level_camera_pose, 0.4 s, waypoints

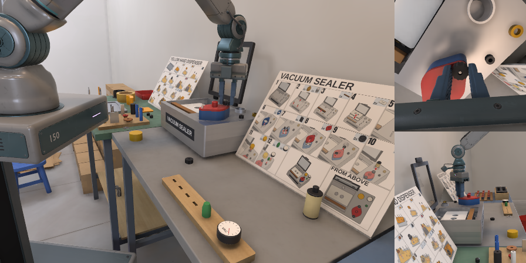R 103 174 834, 0 100 0, 95 0 -31, 24. Camera 337, 1 32 95, 100 -3 0
R526544459500600500595500469024

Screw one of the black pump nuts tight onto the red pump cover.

R526543459500600500535500406000
